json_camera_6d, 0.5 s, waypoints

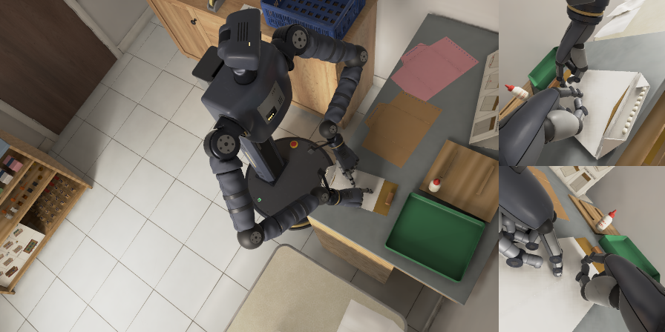R 436 134 1663, 41 31 86, 91 -24 -35, 0, tips 33 78 94, 29 111 121, 6 40 64, -10 38 59, -22 38 55. L 411 26 1712, 32 48 82, -46 -67 58, 0, tips 32 -78 95, 31 -113 120, 6 -40 64, -10 -37 59, -22 -37 55. Base. Camera 2454, -25 -35 -90
{"right": {"position": [0.436, 0.134, 1.663], "rotation": [-0.094, -0.920, 0.380, 0.907, -0.236, -0.349], "gripper": 0.000, "thumb": [0.033, 0.078, 0.094], "index": [0.029, 0.111, 0.121], "middle": [0.006, 0.040, 0.064], "ring": [-0.010, 0.038, 0.059], "little": [-0.022, 0.038, 0.055]}, "left": {"position": [0.411, 0.026, 1.712], "rotation": [-0.825, 0.564, -0.003, -0.462, -0.673, 0.577], "gripper": 0.000, "thumb": [0.032, -0.078, 0.095], "index": [0.031, -0.113, 0.120], "middle": [0.006, -0.040, 0.064], "ring": [-0.010, -0.037, 0.059], "little": [-0.022, -0.037, 0.055]}, "base": [0.000, 0.000, 0.000]}

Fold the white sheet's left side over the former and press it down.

{"right": {"position": [0.441, 0.129, 1.670], "rotation": [-0.018, -0.929, 0.370, 0.921, -0.159, -0.356], "gripper": 0.000, "thumb": [0.033, 0.078, 0.095], "index": [0.028, 0.107, 0.122], "middle": [0.006, 0.040, 0.064], "ring": [-0.010, 0.038, 0.059], "little": [-0.022, 0.038, 0.055]}, "left": {"position": [0.427, 0.016, 1.717], "rotation": [-0.858, 0.513, 0.030, -0.414, -0.725, 0.551], "gripper": 0.000, "thumb": [0.033, -0.078, 0.095], "index": [0.025, -0.101, 0.124], "middle": [0.006, -0.040, 0.064], "ring": [-0.010, -0.037, 0.058], "little": [-0.022, -0.037, 0.054]}, "base": [0.000, 0.000, 0.000]}
